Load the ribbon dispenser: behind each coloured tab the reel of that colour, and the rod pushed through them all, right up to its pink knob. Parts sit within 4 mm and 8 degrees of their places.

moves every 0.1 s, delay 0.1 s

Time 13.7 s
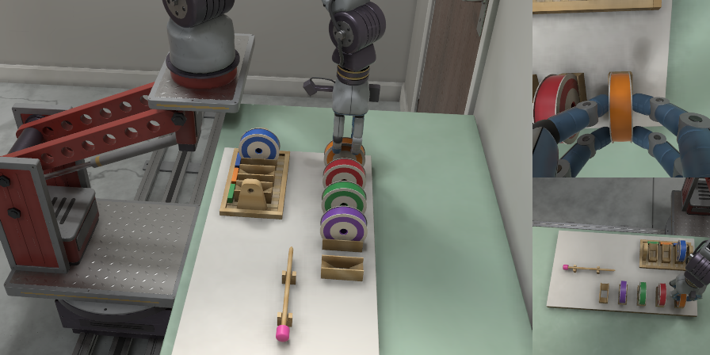C539 R540688513500600500511500599017t518483646i518516646m482516646r482484646e499552555

R480475500
R468473499
R458480494
R453490489
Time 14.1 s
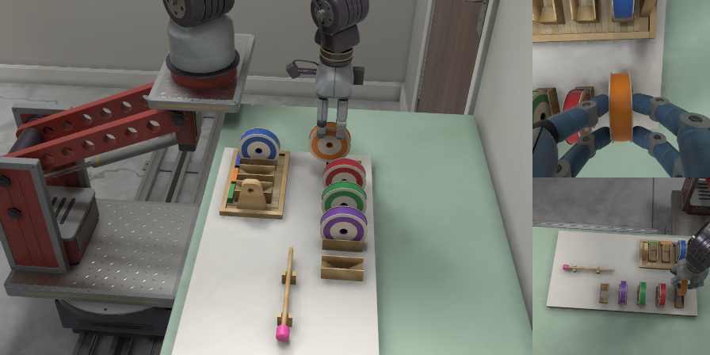C539 R529678512500600500511500599017t518483646i518516646m482516646r482484646e490547560

R451496485
R451497485
R452500488
R455503492
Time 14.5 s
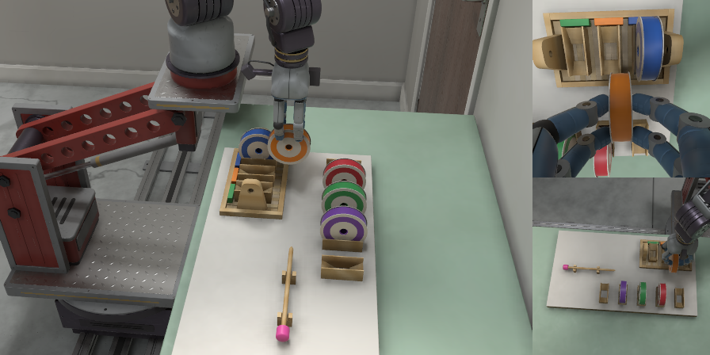C539 R509676506500600501511499599017t518483646i518516646m482516646r482484646e479544562

R465506497
R476506500
R488504501
hold
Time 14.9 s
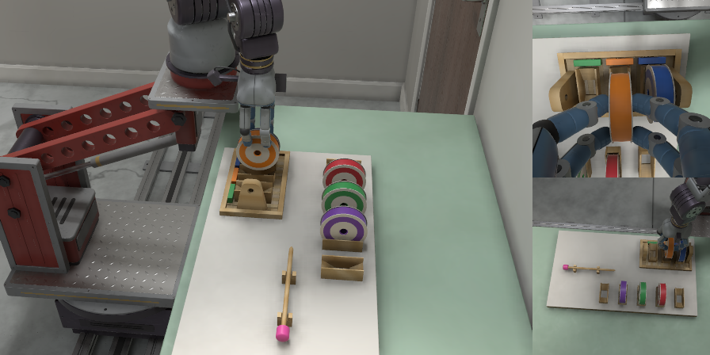C539 R495678505500600500511500599017t518483646i518516646m482516646r482484646e474543561

hold
hold
R500507500
R500514499
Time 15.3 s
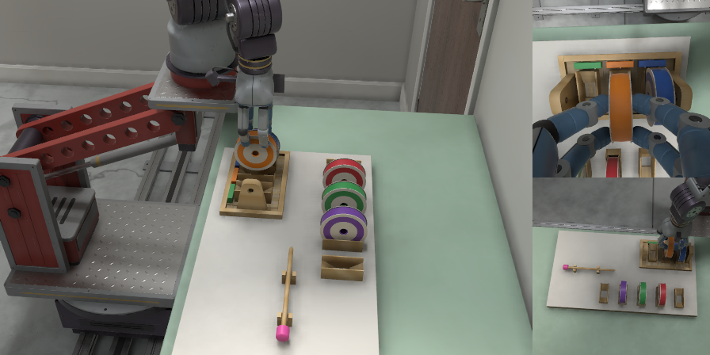C539 R495678505500600500511500599017t518483646i518516646m482516646r482484646e473543561

R500517499
R500515500t500507498i500489496m500489496r500511496
R500510500t500502499i500496499m500496499r500504499
R500504500t500499500i500501500m500501500r500499500
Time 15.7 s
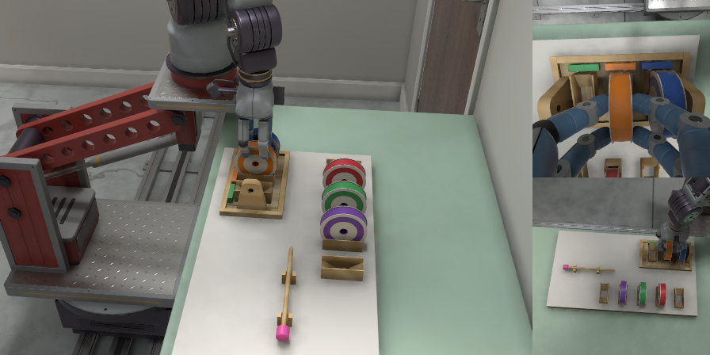C539 R495685504500600501511500599017t518483646i518516646m482516646r482484646e475545556

R500501500
Ri500501500m500501500
Rt500499500i500501500r500499500
Rm500501500
R500499500
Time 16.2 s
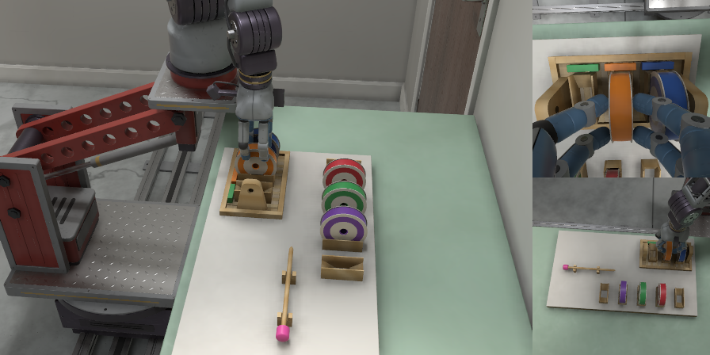C539 R495686504500600500511500599022t518481646i518519646m482519646r482481646e476546555

R500492500t500496500i500505500m500504500r500495500
R502484499t500495500m500505500
R509478494i500505500m500505500r500495500
R517479488
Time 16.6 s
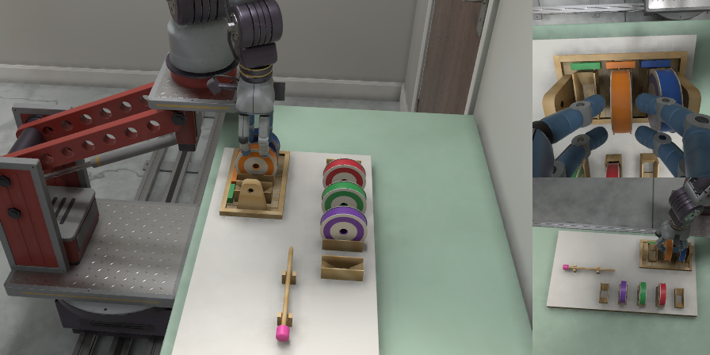C539 R496681504500600500511500599030t518477646i518523646m482523646r482477646e475544557

R528489481t500499500
R536499476
R540505474
R540505474
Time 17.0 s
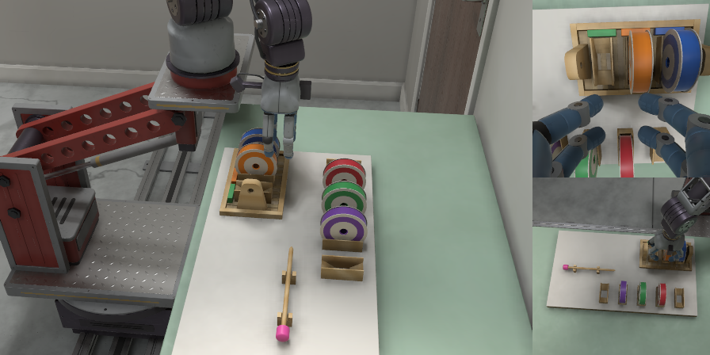C539 R508677496499600500511500599033t518475646i518525646m482525646r482475647e479546556

R540506473
R539506474
R538505475
R535504477
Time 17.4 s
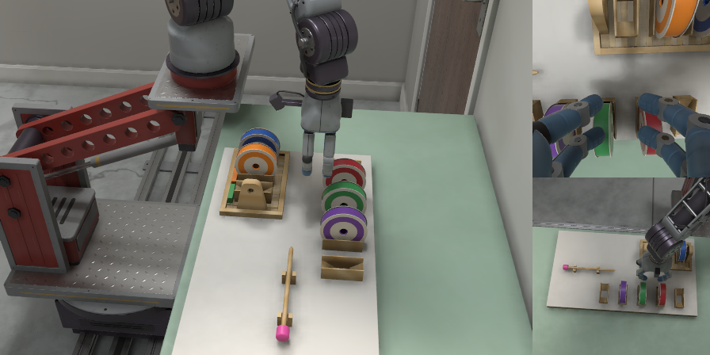C539 R526680485499600501511499599033t518475646i518525646m482525646r482475647e489553545

R527504481
R518503488
R509501494
hold
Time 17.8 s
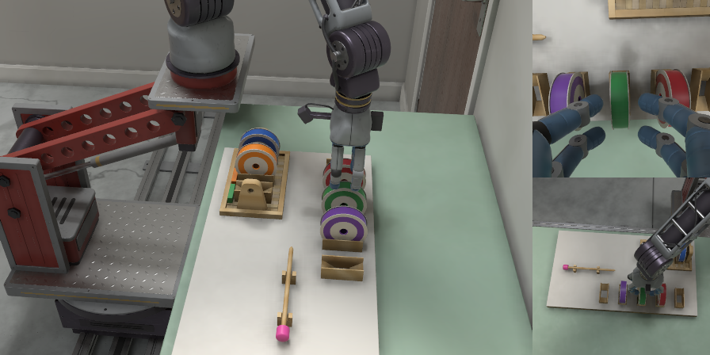C539 R536681478499600501511500599033t518475646i518525646m482525646r482475647e496559539

hold
hold
R499507500t500502500i500497500m500497500r500503500
R499515500t500506500i500494500m500494500r500505500
R500518500t500509500i500496500m500496500
